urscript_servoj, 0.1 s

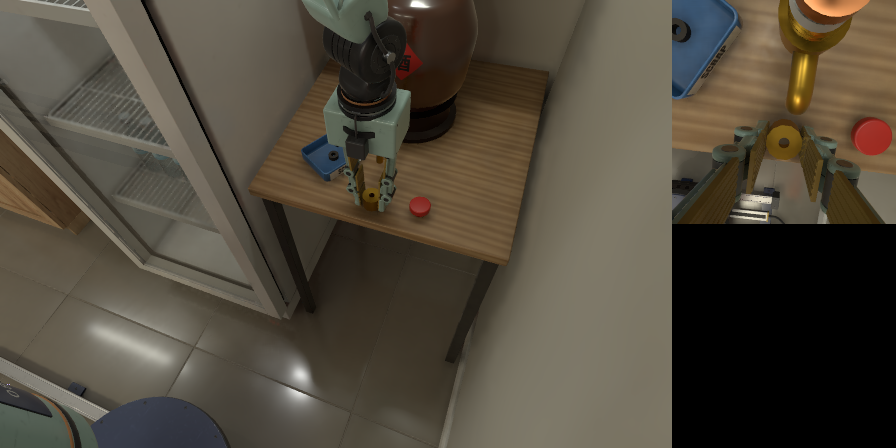R joints 30 54 104 0 22 -29, 698 -384 39, 0 0 -100, -1 -100 0, 36. Torso joints 165. Base. Camera 207 -575 720, 49 28 -83, 37 -92 -9
servoj([0.5207, 0.9447, 1.8177, -0.0047, 0.3763, -0.5052])
rq_move(203)
set_torso([0.165])
set_base([0.000, 0.000, 0.0000])

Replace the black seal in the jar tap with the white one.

servoj([0.5208, 0.8960, 1.8234, -0.0038, 0.4208, -0.5063])
rq_move(215)
set_base([0.000, 0.000, 0.0001])
